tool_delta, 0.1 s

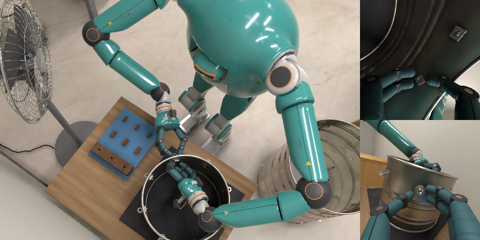R 26 1120 308, 22 -1 -97, -91 -35 -21, 23, tips 0 -21 145, 12 20 146, -12 19 146. L 28 1122 272, -44 39 81, -62 -78 4, 19, tips 0 19 129, 12 -17 131, -12 -19 130. Base. Camera 1253, 4 93 36, 100 -4 0

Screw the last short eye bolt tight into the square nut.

R500502501500500442501t500500500i500500500m500500500 L498501503502493496499t500500501i500500500m500501500 B500500500
